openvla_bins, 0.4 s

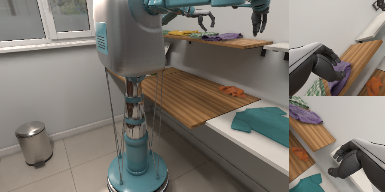R 530 -304 850, 21 80 56, 68 -53 50, 32, tips 15 23 124, 21 70 125, 4 70 125. L 392 -420 1104, 51 75 41, -85 52 11, 29, tips 15 -25 124, 21 -69 125, 4 -69 125. Base. Camera 1328, -2 -91 -41

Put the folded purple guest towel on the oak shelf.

128 128 128 128 128 128 85 128 128 128 128 128 128 128 128 128 145 138 131 128 113 122 77 128 128 128 128 128 128 128 128 128 128 128 128
